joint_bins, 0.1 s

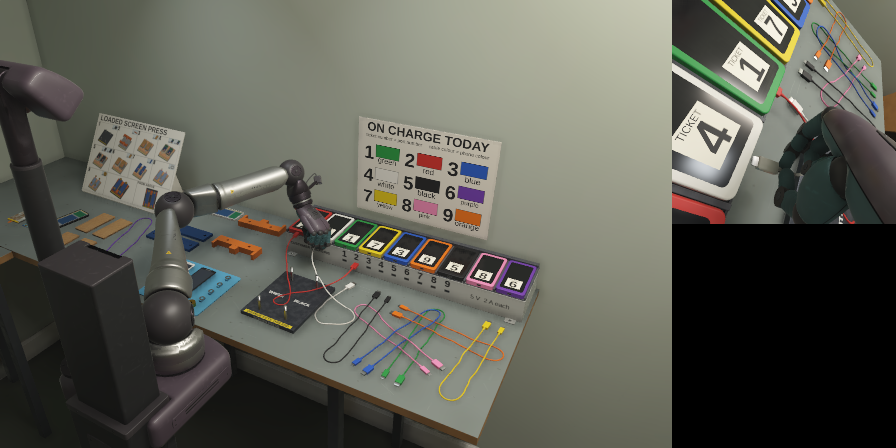R joints -38 77 -87 65 46 88 68, 621 -30 889, -10 13 -99, -13 -99 -11, 0, tips 14 40 107, 19 52 109, 7 45 62, -10 43 56, -22 42 51. Torso joints 595. Base. Camera -621 -797 1802, 76 42 -49, 49 -87 0

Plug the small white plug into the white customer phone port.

130 128 128 125 128 129 129 0 128 128 128 128 128 128 128 128 128 128 128 128 128 128 128 128 128 128 128
